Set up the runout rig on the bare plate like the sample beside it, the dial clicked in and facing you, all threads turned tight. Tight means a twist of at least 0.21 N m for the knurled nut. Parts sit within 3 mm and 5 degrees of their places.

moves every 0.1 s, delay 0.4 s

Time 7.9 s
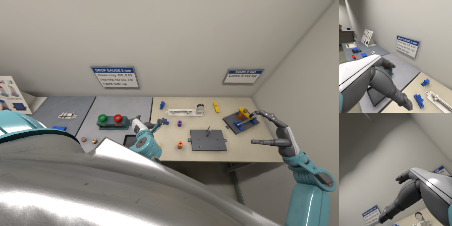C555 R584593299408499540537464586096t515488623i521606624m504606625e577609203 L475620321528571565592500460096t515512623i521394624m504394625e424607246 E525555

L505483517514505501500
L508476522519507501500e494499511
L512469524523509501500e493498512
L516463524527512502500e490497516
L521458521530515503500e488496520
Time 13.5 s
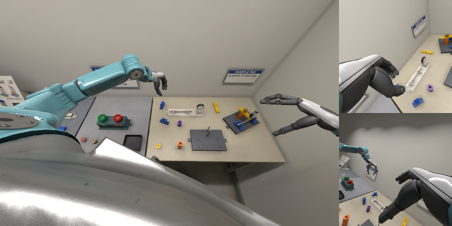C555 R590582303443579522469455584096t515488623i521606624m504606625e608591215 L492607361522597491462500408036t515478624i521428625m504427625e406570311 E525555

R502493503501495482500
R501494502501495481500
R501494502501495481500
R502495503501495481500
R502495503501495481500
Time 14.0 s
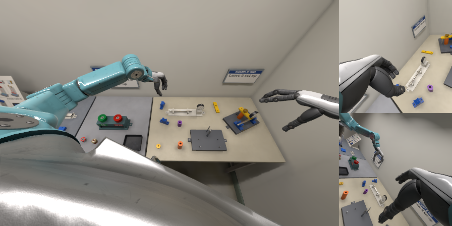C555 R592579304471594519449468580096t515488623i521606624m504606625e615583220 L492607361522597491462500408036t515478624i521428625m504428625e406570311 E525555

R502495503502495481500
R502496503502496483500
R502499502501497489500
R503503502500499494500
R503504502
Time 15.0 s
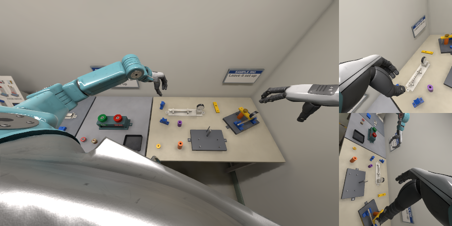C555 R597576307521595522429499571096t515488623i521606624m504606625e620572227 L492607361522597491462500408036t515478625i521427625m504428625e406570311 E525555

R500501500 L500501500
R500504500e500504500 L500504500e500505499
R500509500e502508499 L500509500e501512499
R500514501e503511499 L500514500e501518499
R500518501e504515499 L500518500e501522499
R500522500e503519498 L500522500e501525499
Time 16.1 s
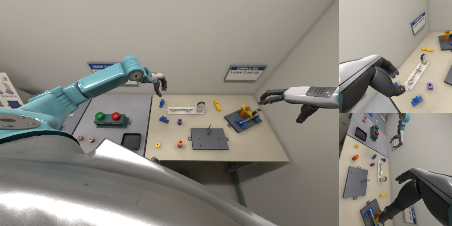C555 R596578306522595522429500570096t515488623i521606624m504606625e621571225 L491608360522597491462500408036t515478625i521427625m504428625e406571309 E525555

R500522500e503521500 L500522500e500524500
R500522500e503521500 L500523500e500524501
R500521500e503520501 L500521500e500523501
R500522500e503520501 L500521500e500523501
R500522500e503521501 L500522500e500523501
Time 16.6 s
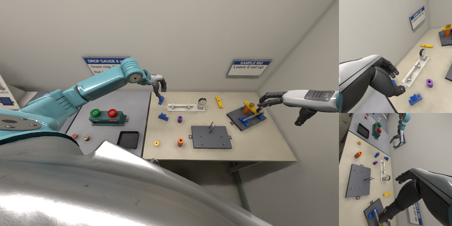C555 R596579305522595522429500570096t515488623i521606624m504606625e621570223 L490609359522597491462500408036t515478625i521427625m504428625e406573307 E525555

R500521500e503521501 L500522500e500523501
R500521501e503520501 L500522500e500523501
R501520500e503519501 L500521500e500522501
R500521500e503519501 L500521500e499522501
R500520500e504519501 L500519500e499521502
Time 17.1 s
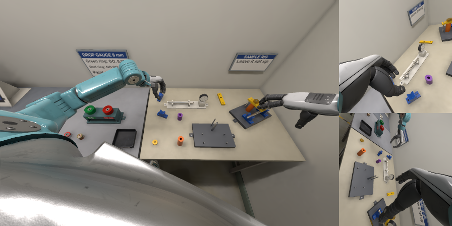C555 R594579302522595522429500570096t515488623i521606624m504606625e622569220 L489609356522597491462500408036t515478625i521427625m504428625e405573305 E525555

R500522500e504520501 L500522500e499523502
R500523500e504521501 L500523500e500524501
R500522500e504521501 L500522500e500523501
R500520500e504520502 L500520500e499522502
R500521500e504520501 L499521500e499523502
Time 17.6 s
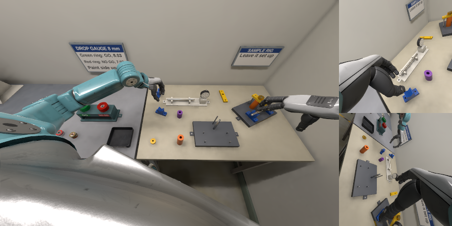C555 R593579299522595522429500570096t515488623i521606624m504606625e622569218 L488608353522597491462500408036t515478625i521427625m504428625e403574303 E525555

R500522500e504520501 L500522500e499523502
R500521500e505519501 L500521500e500523502
R500518500e505517502 L500518500e500522503
R500513499e505515503 L500513500e500520503
R500508499e504509502 L500508500e500514502
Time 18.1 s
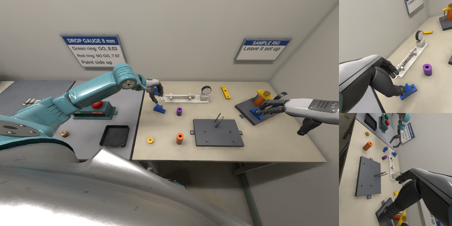C555 R592578296522595522429500570096t515488623i521606624m504606625e623568214 L486608350522597491462500408036t515478625i521427625m504428625e401574300 E525555

Re503502500 Le500507500
hold
hold
L500501500
hold
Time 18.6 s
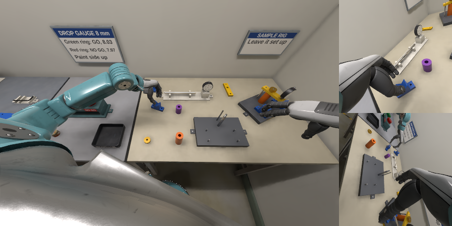C555 R590576292522595522429500570096t515488623i521606624m504606625e624566212 L485606346522597491462500408036t515478625i521427625m504428625e399575298 E525555

E499500
E486500
E459500
E427500
E405500
E401500
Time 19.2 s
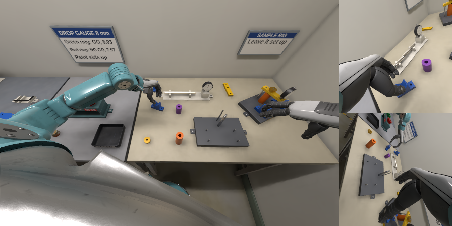C555 R590576292522595522429500570096t515488623i521606624m504606625e624566212 L485606346522597491462500408036t515478625i521427625m504428625e399576298 E525555

E419500
hold
hold
hold
hold
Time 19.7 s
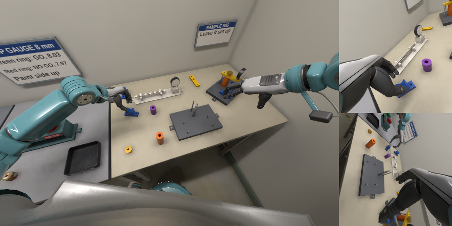C555 R562576320512595528408500540096t515488623i521606624m504606625e623566257 L444606333524597499497500400036t515478625i521427625m504428625e382576257 E504555

hold
hold
hold
R500495500 L500507501
R501489500 L499514501
R505481501 L499522501
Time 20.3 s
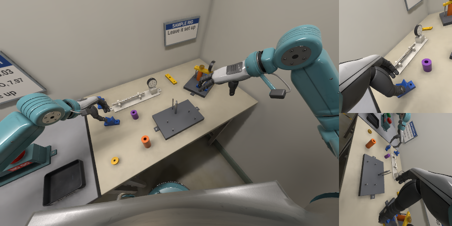C555 R546576329507595530403500524096t515488623i521606624m504606625e616566277 L428606322524597503514500401036t515478625i521427625m504428625e379576237 E494555

R511475501 L499525501
R518471502 L499523500
R521472502 L500518500t500496500i500502500m500502500
R518483502 L500512500t500494500i500504500m500505500
R512494501 L500507500i500504500
Lt500495500i500504500m500505500
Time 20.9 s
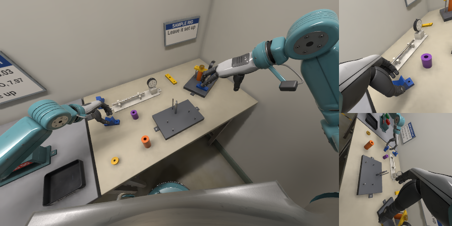C555 R548569329507595530403500524096t515488623i521606624m504606625e617563279 L428614322524597503514500401036t515478625i521427625m504428625e381578235 E494555

R502500500 L500502500t499500500i500504500m500505500
Li500504500m500505500
Li500504500m500505500
Lt500501500i500504500m500499500
Li500504500
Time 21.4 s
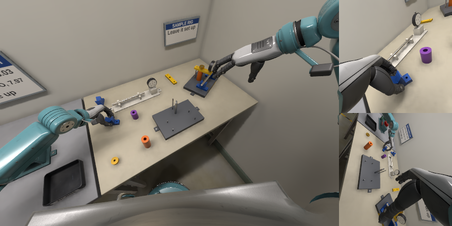C555 R556561330507595530403500524096t515488623i521606624m504606625e620558278 L427620322524597503514500401026t515473625i521432625m504433625e382580234 E494555

Li500505500
Lt501491498i500503499m500503499
Lt501484496i500506497m500506498
L500499500t502479494i499510496m500508498
L500492500m500506498
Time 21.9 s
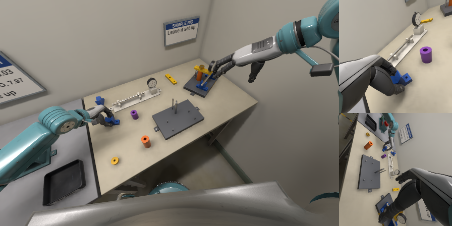C555 R556561330508595530403500524096t515488623i521606624m504606625e620558277 L427620322524597503514500401023t515475625i521437625m504436625e382581233 E494555

L503482501501501500500
R500500500 L513470502501505500500
L525462503500509500500i500512496
L536463504500513500500
L543468504500516500500
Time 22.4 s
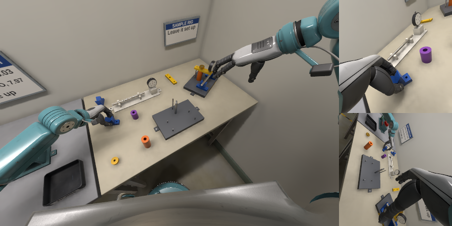C555 R556561330508595530403500524096t515488623i521606624m504606625e620558277 L428619322524597503514500401019t515472624i521438625m504437625e382580233 E494555

L548474504500518500500
L549477505500518500500
L550479505499518499500
L550479505500517499500
L551479505500517500500
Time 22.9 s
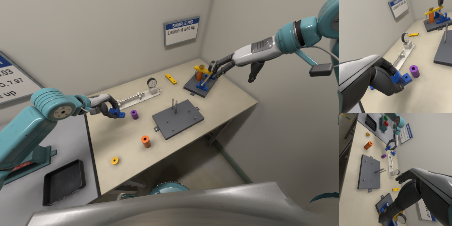C555 R556561330508595530403500524096t515488623i521606624m504606625e620558277 L442603323524597499496500400019t515472624i521438625m504437625e385579246 E494555

L551479505500517500500
L551480505500518500500
L551481504500518500500
L551482504500517499500
L552484505500517499500
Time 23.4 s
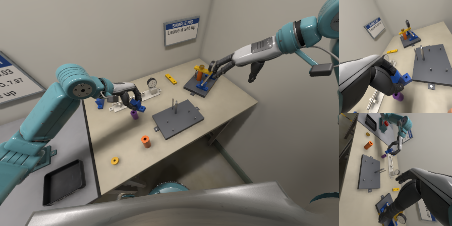C555 R556561330508595530403500524096t515488623i521606624m504606625e620558278 L468592326522597491464500407019t515472624i521438625m504437625e399579267 E494555

L553489505501517499500
L554495505501517500500
L553503505500517500500
L551512505500517499500
L544525503500514499500t501483495i499511496m500507497
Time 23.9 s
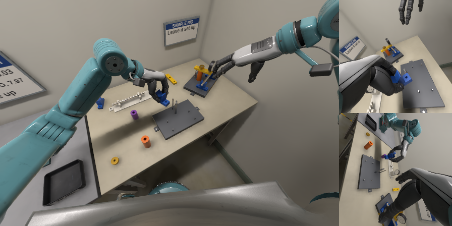C555 R556561330508595530403500524096t515488623i521606624m504606625e620558278 L496582328518597484436499423019t515472624i521438625m504437625e419573284 E494555

L536536502501511500500e523498501
L524545502e508497501
L513547502e498498501
L505537501e495500500
L500524501e495499501
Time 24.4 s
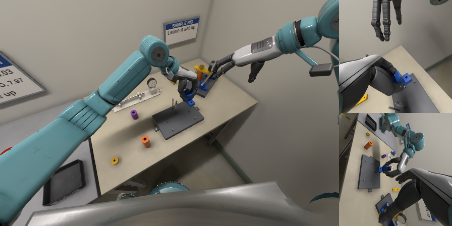C555 R556561330508595530403500524096t515488623i521606624m504606625e620558277 L523587330513597479416499446019t515472624i521438625m504437625e441568290 E494555

L499512501500500499500e496499500
L499506500
hold
hold
hold
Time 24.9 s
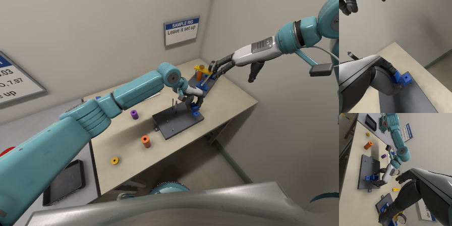C555 R556561330508595530403500524096t515488623i521606624m504606625e620558277 L530607331511597479413500450019t515472624i520438625m504438625e443567291 E494555

L501501500501500500500
L502502500
L502504499501500500500
L500505500
L500505500
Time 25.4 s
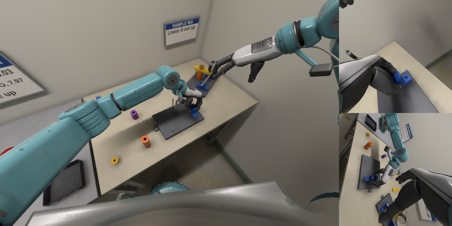C555 R556561330508595530403500524096t515488623i521606624m504606625e620558277 L530608331512597479413500451019t515472624i520438625m504438625e443567291 E494555

L500505500
L500507500
L500508500
L500507500
L500505500
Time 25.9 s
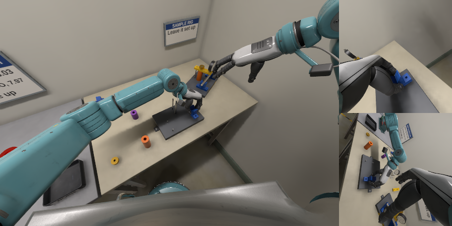C555 R556561330508595530403500524096t515488623i521606624m504606625e620558277 L531611331512597480413501450019t515472624i520438625m504438625e443569290 E494555

L500502500
hold
hold
L500501500t500491498i500505499m501504499
Lt500499500i500501500m500501500
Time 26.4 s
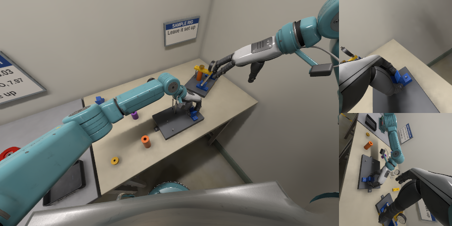C555 R556561330508595530403500524096t515488623i521606624m504606625e620558277 L530615331512597480413501451019t515472624i520438625m504438625e444570289 E494555

Lt500501500i500499500m500499500
Lt500501500i500498500m500498500
L500500500t500502500i500498500m500497500
L500498500t500502500i500497500m500497500
L500490500t500506500i500493500m500493500
L499480500t500504500
L494466501i500495500m500495500
L487456502
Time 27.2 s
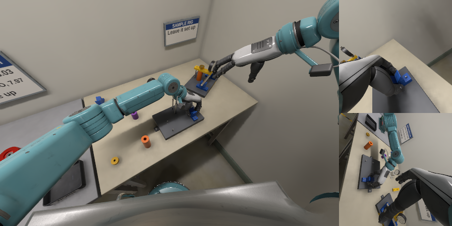C555 R556561330508595530403500524096t515488623i521606624m504606625e620558277 L531615331512597480413501451025t514475625i521435625m504435625e444571289 E494555

L476455504501500501500t501500500
L465461506503502502500e471480506
L456472508504503503500e465483502
L450482508505504503500
L448490508506504503500
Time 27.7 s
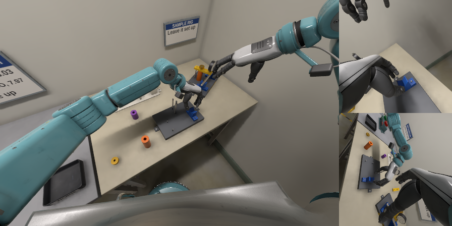C555 R556561330507595530403500524096t515488623i521606624m504606625e620558277 L527599331512597481413501451036t514479624i521428625m504428625e440565292 E494555

L447496509506504504500
L446501509506504504500
L446505509506504503500
L446507509506504503500
L446509509507504503500
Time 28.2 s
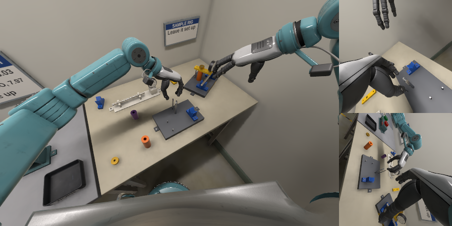C555 R556561330507595530403500524096t515488623i521606624m504606625e620558277 L502588336506599490410501456036t515479624i521428625m504428625e422559292 E494555

L447509508507505503500e470499482
L447509508506504503500e473497482
L447510509506504503500
L447510509507504503500
L447510509507504503500
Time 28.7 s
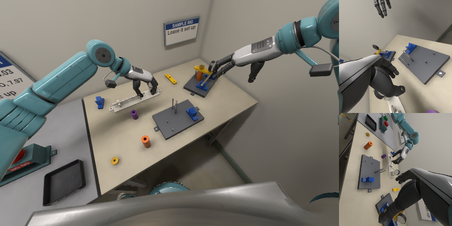C555 R556561330507595530403500524096t515488623i521606624m504606625e620558277 L473591341501600502407501463036t515479624i521428625m504428625e404560283 E494555

L446510508507504503500
L446510508507504503500
L447510509507504503500
L447509509507504502500
L447510509507504502500
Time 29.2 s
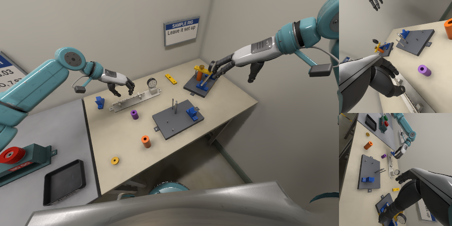C555 R556561330507595530403500524096t515488623i521606624m504606625e620558277 L444596346496599515405501470036t515479624i521428625m504428625e391560273 E494555

L447511508507504503500
L451513507506504503500e496498497
L466513505505503502500
L482512503
L494510501
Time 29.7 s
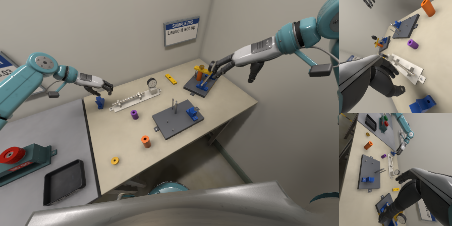C555 R556561330507595530403500524096t515488623i521606624m504606625e620558277 L416602351494596528403501477036t515479624i521428625m504428625e385560266 E494555

L497506501
hold
hold
hold
hold
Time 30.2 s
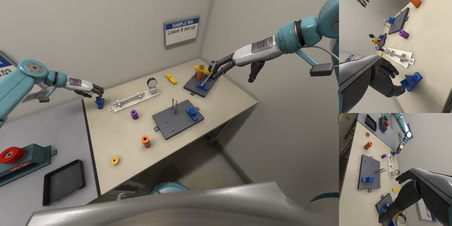C555 R556561330507595530403500524096t515488623i521606624m504606625e620558278 L403607353493594533402500481036t515479624i521428625m504428625e385560265 E494555

L500505500
L500512500
L500520501
L500523501
L500521500
L500515500t500497500i500503500m500503500
L501510500t500494500i500505500m500505500
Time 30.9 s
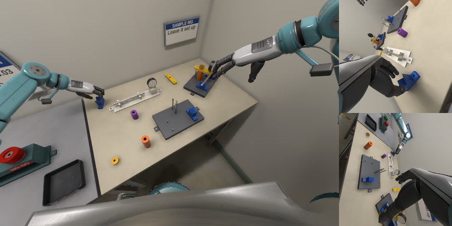C555 R556561330507595530403500524096t515488623i521606624m504606625e620558278 L402611353493594533402500480036t515479624i521428625m504428625e385561266 E494555

L500506500
L500503500t500495500i501505500m500505500
L500502500t500496500i501505500m500505500
Lt500496500i500505500m500505500
Lt500500499i500501500m501500500
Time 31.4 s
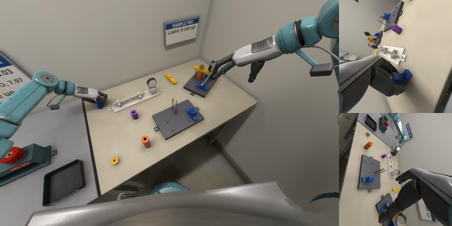C555 R556561330508595530403500524096t515488623i521606624m504606625e620558278 L403619353493594533402500480029t515475624i521431625m504431625e388565266 E494555

Lt500493498i499504499m500501499
Lt501486496i499508497m500504498
Lt502481494i499511496m500506497
Lt502483495m500506498
Lt502483495i500511497
L500498500
L501490499
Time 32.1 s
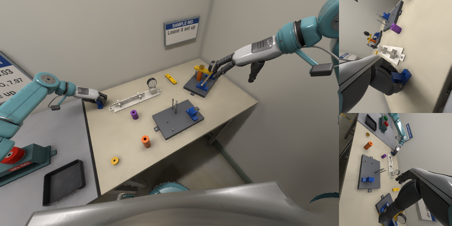C555 R556561330508595530403500524096t515488623i521606624m504606625e620558278 L402620353493594533402500480020t515470624i521436625m504435625e388566266 E494555

L504480499
L514468495
L527461489501498500500
L540467484500496500500e485490484
L548479481500496499500e489493487
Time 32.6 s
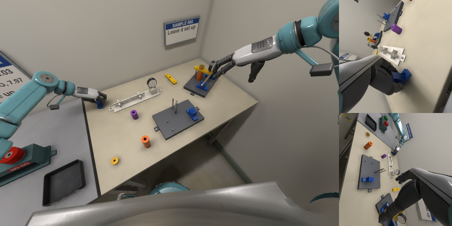C555 R556561330508595530403500524096t515488623i521606624m504606625e620558277 L403618353493594533402499480019t516470624i521436625m504436625e388565266 E494555

L553489480500496499500e494498491
L554495478500495499500e498502495
L554498478500495499500e501504500
L554499478500495499500
L554500479500495499500
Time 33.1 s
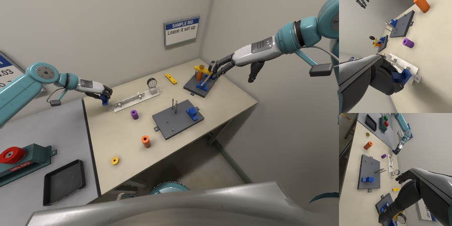C555 R556561330507595530403500524096t515488623i521606624m504606625e620558277 L421604346491594533403499475019t516470624i521436625m504436625e381561260 E494555

L554500479500495499500
L554500478499495499500
L554500479499495499500
L553500479500495499500
L553500479500495500500
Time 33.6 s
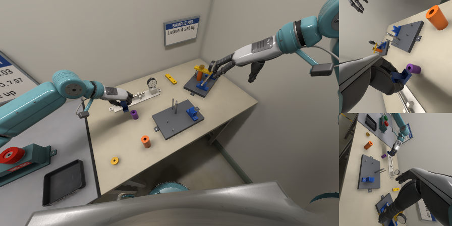C555 R556561330508595530403500524096t515488623i521606624m504606625e620558277 L449603335488594533406500466019t516470624i521436625m504436625e383563260 E494555

L554500479500495500500t500484495i499512496
L554501479500495500500
L553502479500495500500
L549503480500495499500
L534506486
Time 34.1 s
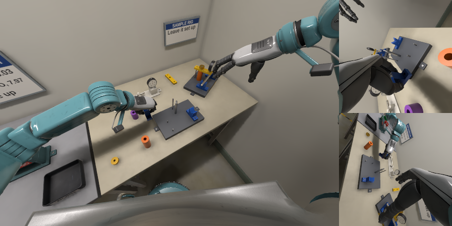C555 R556561330508595530403500524096t515488623i521606624m504606625e620558278 L478604324485594531409500458019t516470624i521436625m504436625e396572270 E494555

L518509492500499500500
L507508497
L504504498
hold
L500500500
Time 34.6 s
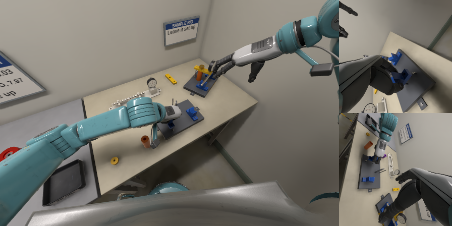C555 R556561330508595530403500524096t515488623i521606624m504606625e619558278 L501606314483594530413500451019t515470624i520436625m504436625e418581278 E494555

hold
hold
L499500501
L499502502499500499500
L499504501
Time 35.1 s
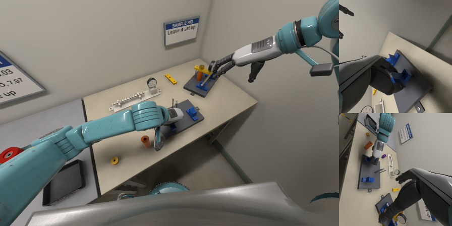C555 R556561330507595530403500524096t515488623i521606624m504606625e620558277 L502608314483594530413500451019t515470624i520436625m504436625e420582278 E494555

L500505500
L500506499
L500506500
L500507500
L500508500
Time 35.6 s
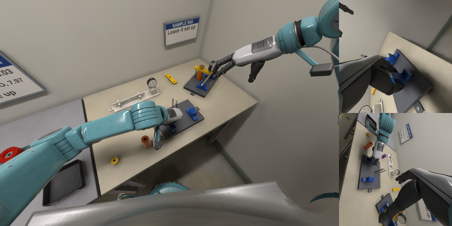C555 R556561330508595530403500524096t515488623i521606624m504606625e620558277 L502610314484594529413500451019t515470624i520436625m504436625e420583277 E494555

L500508500
L500506500
hold
hold
hold
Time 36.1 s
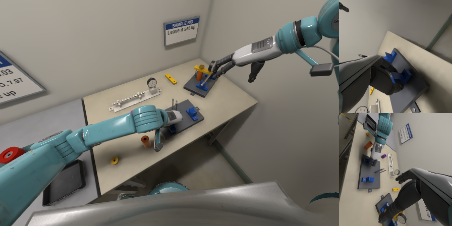C555 R556561330508595530403500524096t515488623i521606624m504606625e620558277 L502614314484594529413500451019t515470624i520436625m504436625e419584276 E494555

L500501500t500492498i500506498m500503499
Lt501500500i500501500m500501500
Lt500501500i500499500m500499500
Lt500501500i500498500m500498500
L500500500t500502500i500498500m500497500
R499501500t500502501i500498501m500497500 L500498500t500502500i500497500m500497500
R492503502499502501500t500508501i500492501m500492500 L500490500t500506500i500494500m500494500
R482507505498504502500t500511501i500489501m500488500 L500480500
R469512509498506504500t500512500i500488500m500488500 L499466499e502484514
R458517512498508505500t500512500i500489500m500488500 L497455498t500502500m501499500
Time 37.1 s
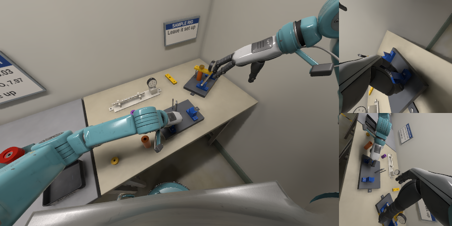C555 R556561330508595530403500524096t515488623i521606624m504606625e620558278 L502615314484594529413500451024t515472624i521434625m503433625e419585275 E494555

R452519514498509505500t500512500i500489500m500488500 L492455494500504500500
R451519514499510505500t500514500i500488500m500488500 L487462490500509501500
R450519514499510506500t500512500i500489500m500488500 L482475486500514501500
R450520514499509506500t500511500i500488500m500488500 L480486484500517500500
R450520513499509506500t500509500i500489500m500488500 L478496483500519500500
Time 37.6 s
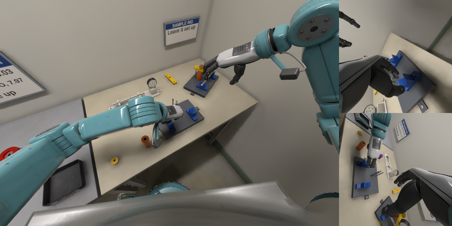C555 R544566333505596526405496532072t515503624i521590625m504591625e612563284 L501602314484594529413501451035t515478624i521428625m504428625e420579280 E494555

R451520513499510506500t500508500i500494500m500495500 L478503483500519500500t500503500i500497500m500497500
R451520514499510507500t500502500i500496500m500496500 L478507483500519500500t500504500
R451521514500510507500t500503500 L478509483500519500500m500497500
R451521514500510506500t500503499i500496499m500498499 L478510483500519500500
R451521513500510506500t500501500i500499500m500499500 L479511483500519500500
